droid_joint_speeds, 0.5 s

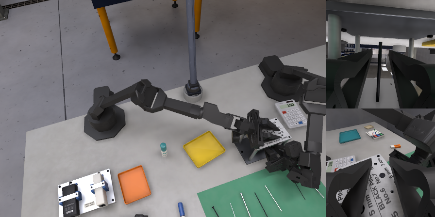R joints 63 51 48 41 14 137, 373 218 159, 28 90 -33, 95 -30 -1, 28. L joints 24 53 63 36 121 -145, 375 220 52, -91 -16 -39, 17 -99 0, 26. Camera 687 -226 905, -58 5 -82, 18 98 -7

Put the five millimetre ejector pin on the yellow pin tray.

[0.00, 0.00, 0.00, 0.00, 0.00, 0.00, 0.58, 0.00, 0.00, 0.00, 0.01, 0.00, 0.00, 1.00]
